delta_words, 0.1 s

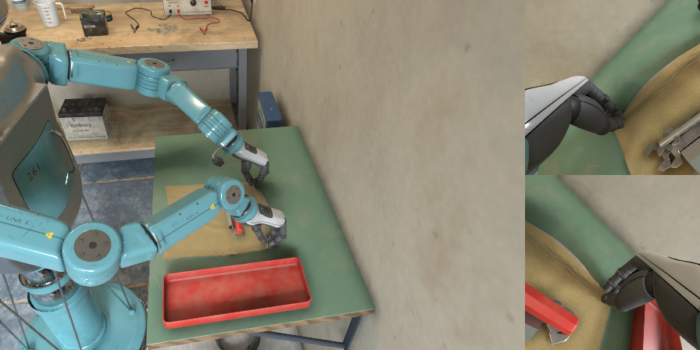R 39 773 614, 1 100 0, 99 -1 15, 1, tips 15 38 124, 21 53 126, 4 53 125. L 3 772 827, 1 100 0, -99 1 -15, 0, tips 15 -38 125, 22 -51 126, 4 -52 125. Base. Camera 788, 2 67 74, 100 -3 0

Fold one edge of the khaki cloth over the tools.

R left 2 down 3 near 1 tipaway 0 close 1t500503500i500495499m500496500 L left 2 down 3 away 1 tipaway 0t500494500i499503500m500505500 B500500500
